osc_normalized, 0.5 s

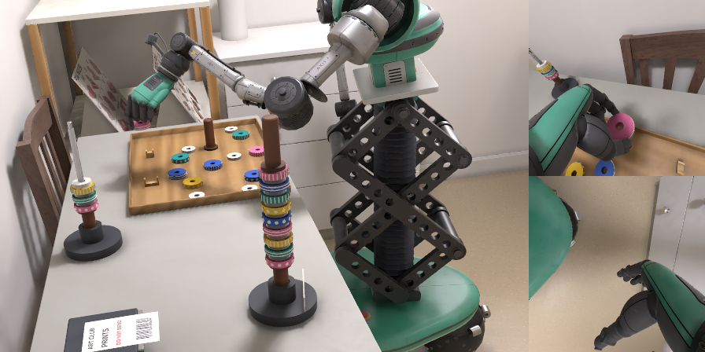R 7 -357 518, -69 16 -70, 60 -42 -68, 96, tips 15 -12 123, 21 106 124, 4 106 125, -13 107 122, -28 104 102. L 633 172 908, 29 -22 -93, -62 -78 -1, 26, tips 15 -18 124, 15 -73 125, 6 -45 64, -10 -41 58, -21 -41 52. Base. Camera 242 1763 1460, 5 -91 -41, -100 -2 -7

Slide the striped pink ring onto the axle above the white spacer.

[0.000, 0.000, 0.000, 0.000, 0.000, 0.000, -1.00, 0.000, 0.000, 0.000, 0.000, 0.000, 0.000, 0.000, 0.000, 0.000, 0.000, 0.000, 0.000, 0.000, 0.000, 0.000, -0.057, 0.684, 0.336, -0.005, -0.008, 0.166, 0.79, 0.000, 0.000, 0.000, 0.000, 0.000, 0.000, 0.000, 0.000, 0.000, 0.000, 0.000, 0.000, 0.000, 0.000, 0.000, 0.000, 0.000, 0.000]
